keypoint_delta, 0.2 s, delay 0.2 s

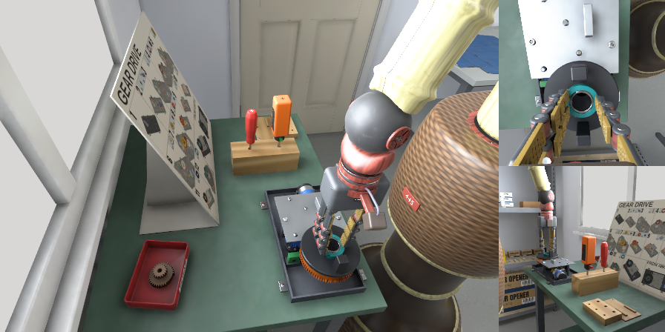R 174 506 330, 0 100 0, 99 0 13, 38. Base. Camera 617, 1 69 73, 100 -2 0

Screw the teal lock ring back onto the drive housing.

R500495500479500498518502503 B500500500
